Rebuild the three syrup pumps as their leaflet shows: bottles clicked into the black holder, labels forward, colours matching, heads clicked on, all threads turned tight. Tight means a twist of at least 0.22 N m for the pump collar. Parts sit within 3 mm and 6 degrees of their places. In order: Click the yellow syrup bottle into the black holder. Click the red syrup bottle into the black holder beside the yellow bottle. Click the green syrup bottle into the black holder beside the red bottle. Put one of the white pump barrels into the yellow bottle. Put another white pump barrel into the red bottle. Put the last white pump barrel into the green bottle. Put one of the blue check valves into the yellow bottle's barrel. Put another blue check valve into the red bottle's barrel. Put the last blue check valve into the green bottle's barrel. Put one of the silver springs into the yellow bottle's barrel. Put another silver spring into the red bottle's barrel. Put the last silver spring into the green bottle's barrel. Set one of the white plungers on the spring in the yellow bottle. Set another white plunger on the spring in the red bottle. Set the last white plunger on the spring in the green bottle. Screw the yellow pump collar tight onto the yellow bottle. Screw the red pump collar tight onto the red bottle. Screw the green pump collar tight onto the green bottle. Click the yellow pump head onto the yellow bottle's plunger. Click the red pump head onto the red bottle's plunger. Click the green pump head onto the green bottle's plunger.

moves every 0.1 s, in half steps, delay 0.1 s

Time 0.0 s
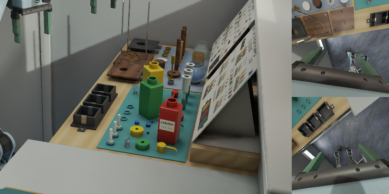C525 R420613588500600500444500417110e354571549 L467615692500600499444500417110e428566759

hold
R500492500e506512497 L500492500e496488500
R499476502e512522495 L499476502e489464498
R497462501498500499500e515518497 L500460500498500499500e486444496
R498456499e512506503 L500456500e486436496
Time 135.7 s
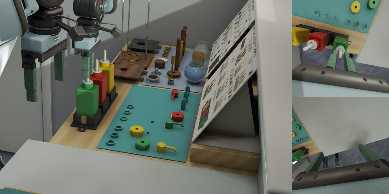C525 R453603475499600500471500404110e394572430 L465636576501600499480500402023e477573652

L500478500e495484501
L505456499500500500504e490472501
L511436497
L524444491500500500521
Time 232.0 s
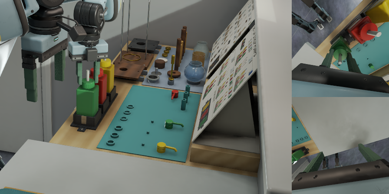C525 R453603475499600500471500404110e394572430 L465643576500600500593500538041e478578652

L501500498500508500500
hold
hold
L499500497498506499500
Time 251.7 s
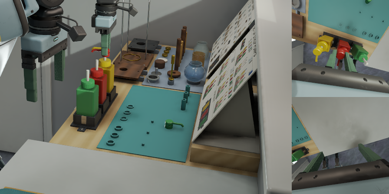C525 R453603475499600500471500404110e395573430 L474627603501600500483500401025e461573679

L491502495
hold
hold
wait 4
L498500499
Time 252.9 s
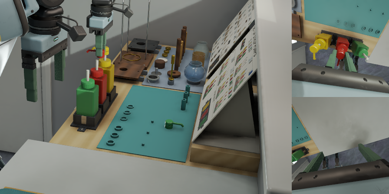C525 R453603475499600500471500404110e394572430 L472627601501600500480500402025e462572678

L490506494
L492502493
L492502493
L494504494
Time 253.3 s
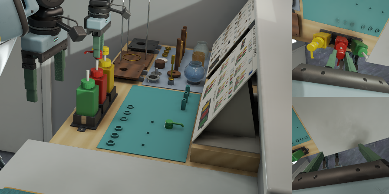C525 R453603475499600500471500404110e394572430 L470628600500600500480500402025e462572677

L495504497
L498506499
L500508500
L500510500
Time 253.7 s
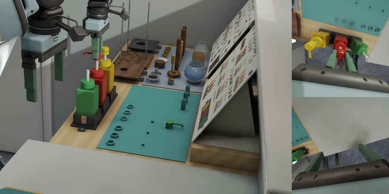C525 R453603475499600500471500404110e394572430 L470629599500600500480500402025e463572677

L500508500
hold
hold
hold
L500506500
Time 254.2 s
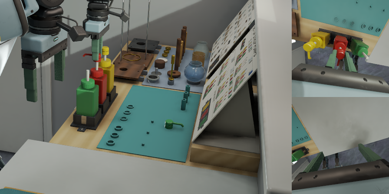C525 R453603475499600500471500404110e394572430 L470630599500600500480500402025e463572676

L499510502
L499514502
L501516503
L502516501500502500500
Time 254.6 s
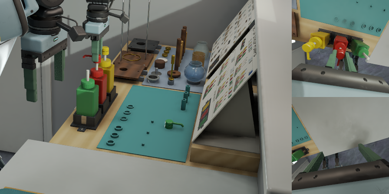C525 R453603475499600500471500404110e394572430 L470632599501600500480500402025e463573677

L500516500
L499518502
L499520502
L500520500
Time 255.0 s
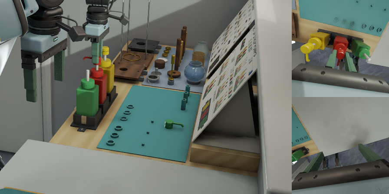C525 R453603475499600500471500404110e394572430 L470634600501600500479500402025e463574677

L500522500
L500520500
L499512502
L499502502
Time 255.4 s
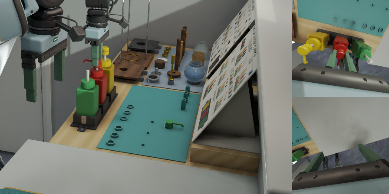C525 R453603475499600500471500404110e394572430 L470636600501600500479500402025e464575677

L500496500
L500494500
L502492501
L502490501
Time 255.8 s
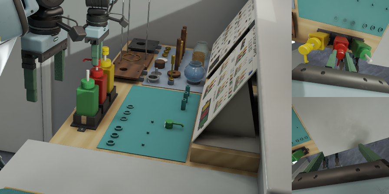C525 R453603475499600500471500404110e394572430 L470634600501600500479500402025e464575677

L500490500
L500490500
L500490500
L500492500
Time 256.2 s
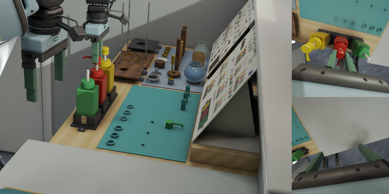C525 R453603475499600500471500404110e394572430 L470632600501600500479500402025e463574677

L500494500
hold
hold
L500500500
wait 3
L500500500500500500515
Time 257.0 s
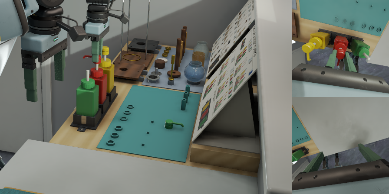C525 R453603475499600500471500404110e394572430 L470632600501600500479500402025e463574677

hold
hold
hold
L500494500
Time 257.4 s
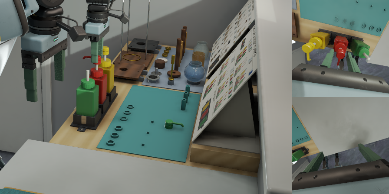C525 R453603475499600500471500404110e394572430 L470632600501600500479500402040e463574677

L500478500
L505460499
L517452491
L535460483500498500503
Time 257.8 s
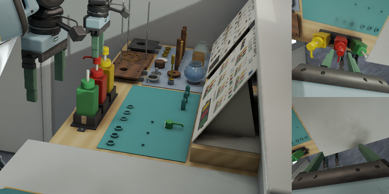C525 R453603475499600500471500404110e394572430 L470626599501600500479500402040e463572677

L559490474
L579522467500498500500e530502460
L588550463500498500500e535508451
L592564461
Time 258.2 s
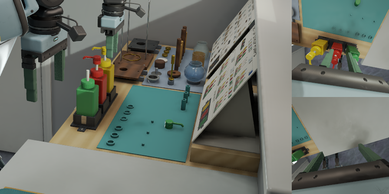C525 R453603475499600500471500404110e394572430 L484626593500600500480500402043e467570671

L592572461501498498500
L592572461501496498500
L594572462e536532438
L595572460498498499500e531534435
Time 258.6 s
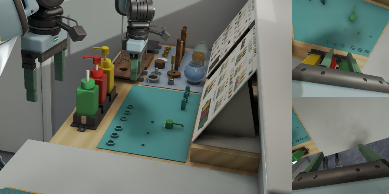C525 R453603475499600500471500404110e394572430 L506643584500600500482500402043e477578654

L593572459e529540429
L589572461499498497500e526540423
L579570467499498497500
L563558474499498497500
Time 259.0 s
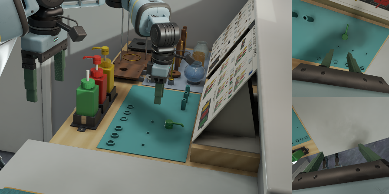C525 R453603475499600500471500404110e394572430 L525657576500600500484500401043e483586638

L539546483
L522528490
hold
hold
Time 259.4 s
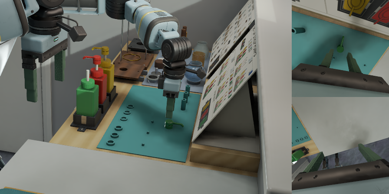C525 R453603475499600500471500404110e394572430 L531664573500600500484500401043e484591632

hold
hold
L500514500
L500528500
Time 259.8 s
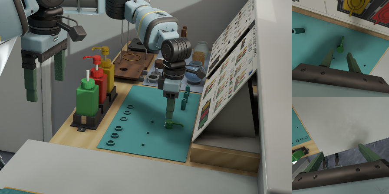C525 R453603475499600500471500404110e394572430 L531665573500600500484500401043e484591632

L500536500
L500536500500498500500
L500530500
L500520500500500500472
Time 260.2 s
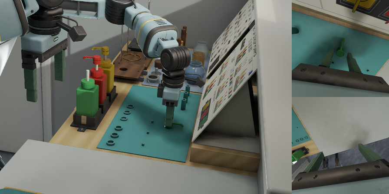C525 R453603475499600500471500404110e394572430 L531673573500600500485500401043e484596631

L500510500
hold
hold
L500498500
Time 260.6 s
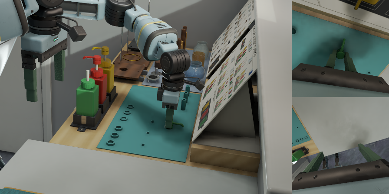C525 R453603475499600500471500404110e394572430 L531674573500600500485500401025e484597631

L500486500
L497470501500504500500
L486452501500518500500e499466518
L473442503500536500500e497456526
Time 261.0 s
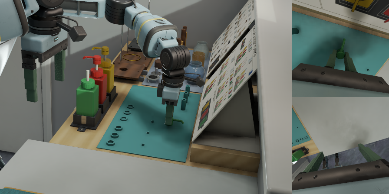C525 R453604475499600500471500404110e394572430 L529668573501600500479500402025e484593633

L458440506500558500500
L445444508500574500500
L435452509501584503500
L436452507501588503500e490472538
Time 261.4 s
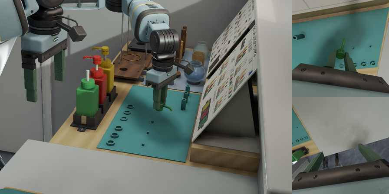C525 R453603475499600500471500404110e394572430 L520657575501600500440500420025e483587640

L434454506502590501500e489474535
L432454507500588500500e488474532
L433454508500588500500e489476528
L435454509501588503500e489482528
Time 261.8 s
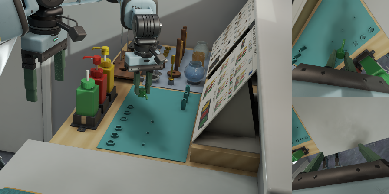C525 R453603475499600500471500404110e394572430 L504646576502600499401501483025e480580649

L433454508501590503500e491482525
L434452506500590500500e488478521
L433456508500588500500e489484519
L433454508502588501500e490482513
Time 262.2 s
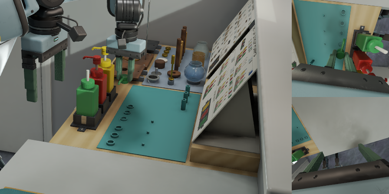C525 R453603475499600500471500404110e394572430 L489636578501600499413501548025e477576655

L433458508502590501500e491484511
L433460508500592500500e491486511
L432468507499592502500e493490512
L433476508502592501500e497494505
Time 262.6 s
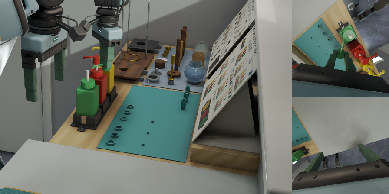C525 R453603475499600500471500404110e394572430 L477628579501600499455501589025e475574657

L439488506502584501500e499496502
L449498505502570501500
L465506505499548502500
L480508502499526502500
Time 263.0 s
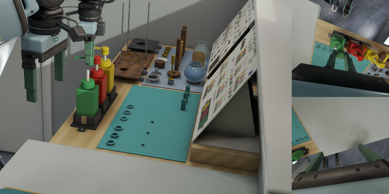C525 R453603475499600500471500404110e394572430 L464626581501600500511500599025e475573657

L493506500500510500500
L498502499
hold
hold
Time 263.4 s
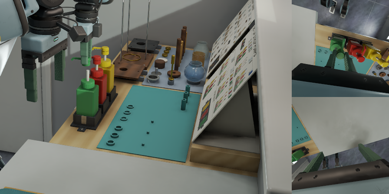C525 R453603475499600500471500404110e394572430 L463627581501600500519500598025e475574657

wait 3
L501500498
L501502494
L503502490
L504502489
L504502489
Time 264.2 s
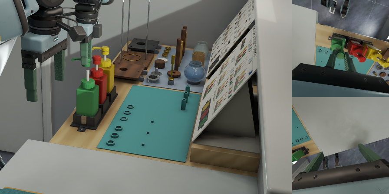C525 R453603475499600500471500404110e394572430 L463627580501600500519500598025e476574656

L504504489
L504504489
L505504491
L504502493
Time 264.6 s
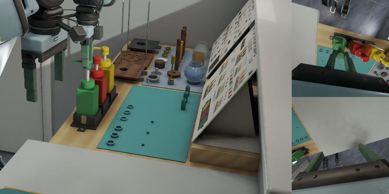C525 R453603475499600500471500404110e394572430 L464628577501600500519500598025e477574654

L501504494
L499506497
L500508500
L500508500
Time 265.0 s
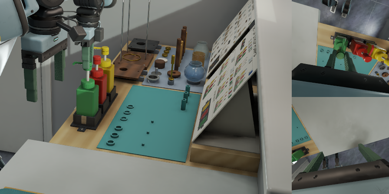C525 R453603475499600500471500404110e394572430 L464629576501600500519500598025e477575652

L500508500
L500506500
hold
hold
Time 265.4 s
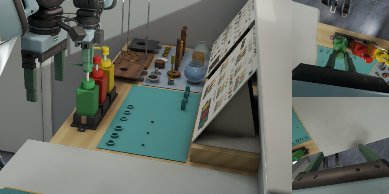C525 R453603475499600500471500404110e394572430 L465630576501600500518500598025e478575652

hold
L500506500
L500512500
L500516500501500503500
L502516501
L501516503
